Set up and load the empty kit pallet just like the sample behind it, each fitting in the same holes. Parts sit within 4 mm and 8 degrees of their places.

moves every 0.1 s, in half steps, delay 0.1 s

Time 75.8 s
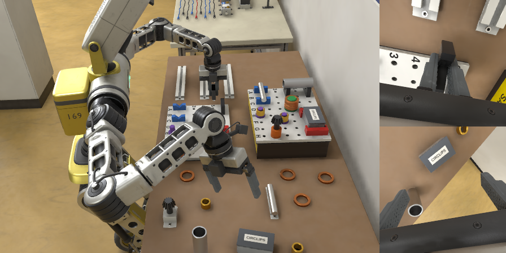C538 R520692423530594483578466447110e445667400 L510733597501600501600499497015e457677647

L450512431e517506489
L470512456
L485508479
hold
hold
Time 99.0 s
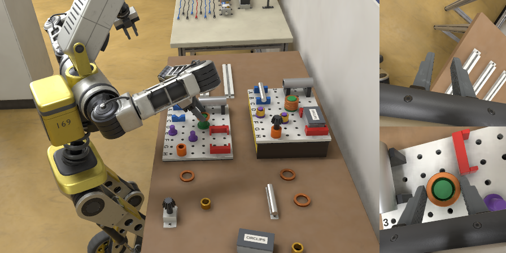C538 R501730559556583498497500400051e502652503 L425692668515594531592475531026e350667644

R500536500e499514512
R500528500e499510510
R500518500
R500510500
hold
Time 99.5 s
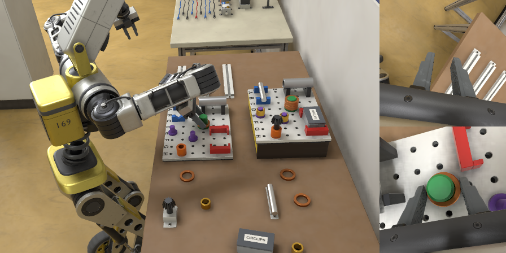C538 R501738559556583498497500400051e502657505 L425692668515594531592475531026e350667644

hold
R500500500500500500511
hold
R500500500
hold
R500492500
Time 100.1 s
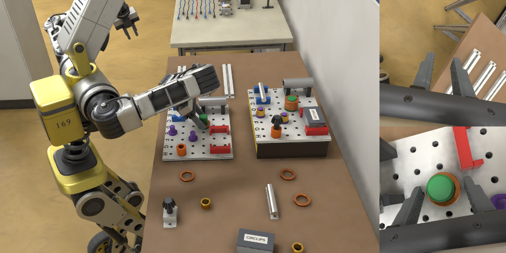C538 R501738559556583498497500400062e502657506 L425692668515594531592475531026e350667644

R500476500
R502454498
R504434494
R517426477500500502500
R537432450500500506500
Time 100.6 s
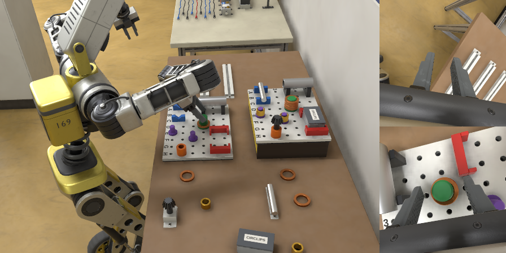C538 R501726558556583499497500400062e502652502 L425692668515594531592475531026e350667644

R558448423501500510510e510466385
R569464406501500510500
R575478400499500510500
R577488396499500512500
R579496396501500512500
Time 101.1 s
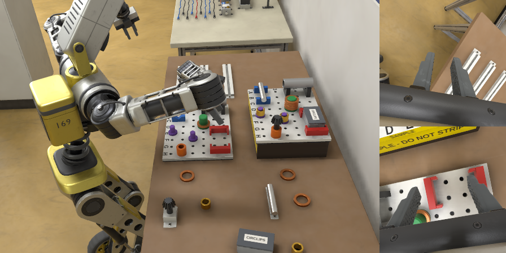C538 R518716536548588499498500400072e504645472 L425692668515594531592475531026e349667644

R578500394501500512500e470522385
R576504394499500512500e465522400
R577506396499500510500e466528418
R577512396499500510500e468532432
R577514396501500510500e471528445
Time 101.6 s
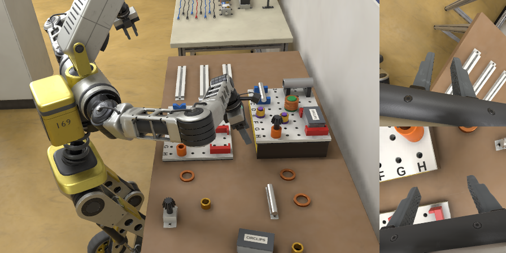C538 R539716507538593499498500400072e496652442 L424692668515594531592475531026e349667644

R577518396501500512500
R577520396499500512500
R577526398499500510500
R575530400501500510500
R571536402501500510500
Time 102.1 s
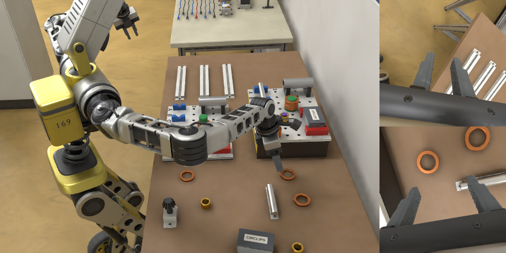C538 R560722479527596499498500400072e491659433 L425692668515594531592475531026e349667644

R567544408498500508500
R552548429498500506500e526512531
R532542460
R515528483500500500500
hold
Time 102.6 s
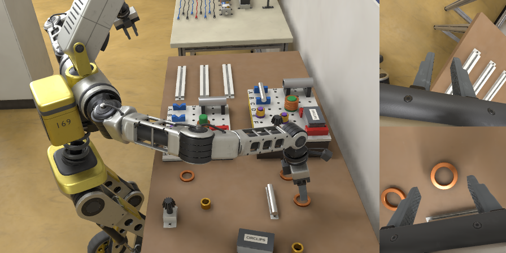C538 R574733461521598499497500400072e495663438 L425692668515594531592475531026e349667644

R502502502
hold
hold
hold
R500514500
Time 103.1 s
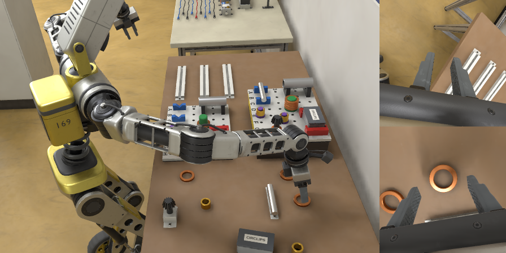C538 R574734461521598500497500400072e496663439 L425692668515594531592475531026e349667644

R502528500
R506540500
R508544500
R506536500
R504520502500500500460
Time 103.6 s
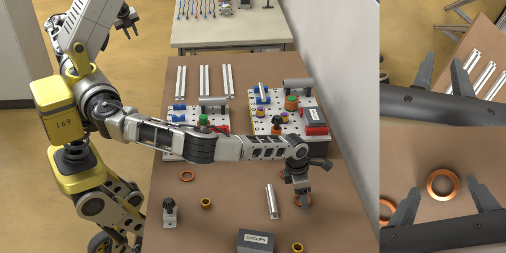C538 R575743461521598499497500400072e498666441 L425692668515594531592475531026e349667644

R502508500500498500460
R502502500500498500460
R500502500500500500490
R500498500500500500490
R498484500500500500490
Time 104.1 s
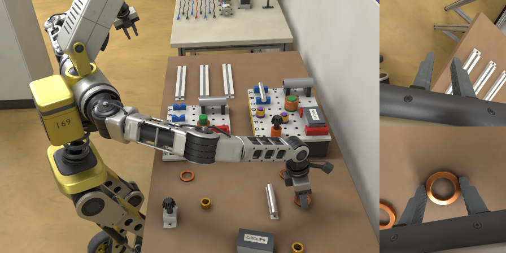C538 R576744461521598500498500400050e498668442 L425692668515594531592475531026e349667644

R496462504
R483434523
R468418544
R450422569
R433438588e485468485
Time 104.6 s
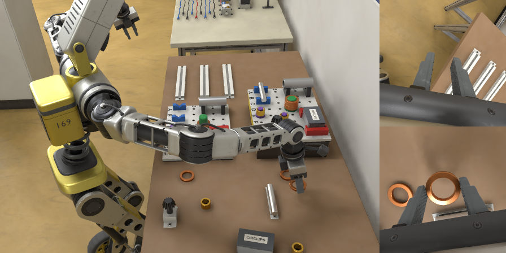C538 R571730467522598500498500400050e496663438 L425692668515594531592475531026e349667644

R423456598e494472496
R421470604e500474508
R420480608500500502500e509480520
R418488609e516482529
R418494609e520480539
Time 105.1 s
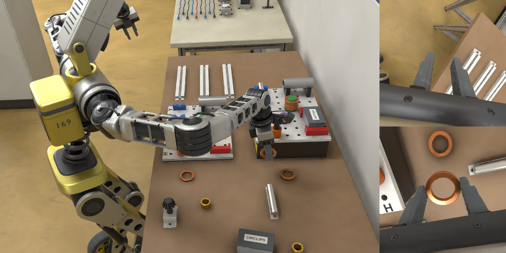C538 R550720494521598499498500400050e494656438 L425692668515594531592475531026e350667644

R418498607e525478553
R420500606e527478565
R420504608e528478575
R418506609e527480585
R418510607e523482593
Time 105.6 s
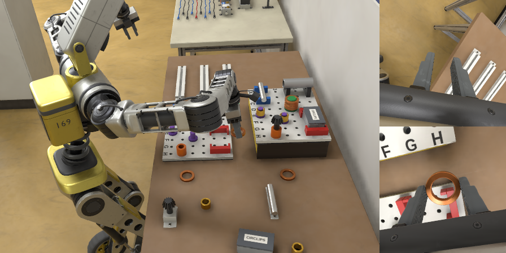C538 R528720523521598499498499400050e501650453 L425692668515594531592475531026e349667644

R420512606e517486601
R421512604e512492608
R423514600e506500608
R429516594e498500604
R446516571
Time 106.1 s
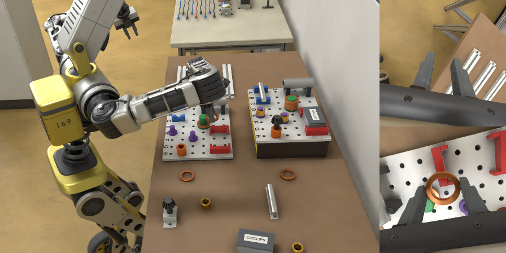C538 R507724551521598499498499400050e505647481 L425692668515594531592475531026e350667644

R466510544
R485504519
hold
hold
hold
R500500500
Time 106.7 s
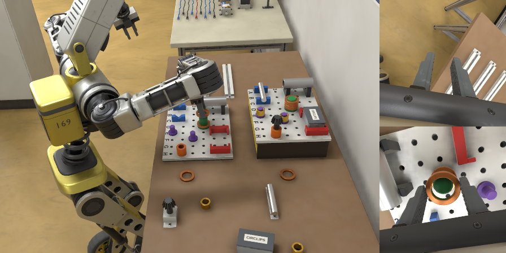C538 R500726559521598499498500400050e503647493 L425692668515594531592475531026e350667644

R500502500
R500510500
R500520500
R500526500
R500530500
R500530500
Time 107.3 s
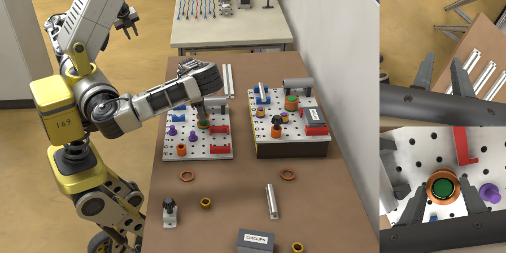C538 R500730559521598499498500400050e504649494 L425692668515594531592475531026e349667644

R500528500
R500522500
R500516500
hold
hold
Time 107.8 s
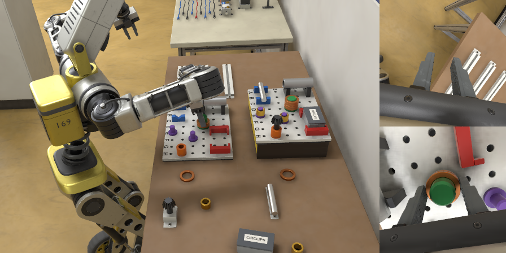C538 R500736559521598499498500400050e504653495 L425692668515594531592475531026e349667644

hold
hold
R500502500500500500511
hold
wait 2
R500490500
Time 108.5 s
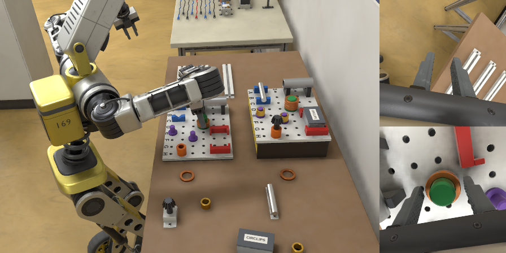C538 R500736559521598499498500400061e504653495 L425692668515594531592475531026e349667644

R502474500
R504450498
R506426494
R523418475500494500500
R549424447500488500500
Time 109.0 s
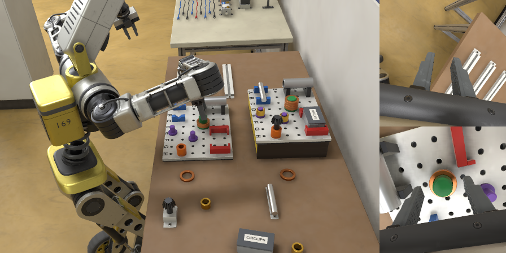C538 R502724558521598500498500400061e504648492 L425692668515594531592475531026e349667644

R574442424500484500510e499482400
R587460411500482500500e494494392
R593476405498480500500e490506394
R595488401498478500500
R595498401500478500500
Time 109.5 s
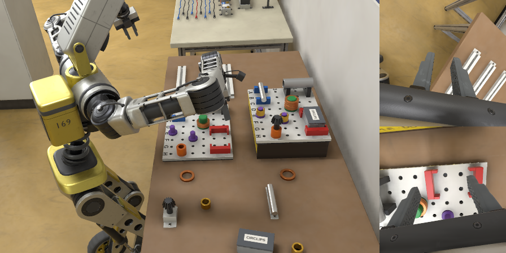C538 R523712536521598503515500401071e503645467 L425692668515594531592475531026e349667644

R595506401500480500500
R595514403498480500500
R595522403498478500500
R593530403500478498500e488526463
R591538405500480498500e493526474
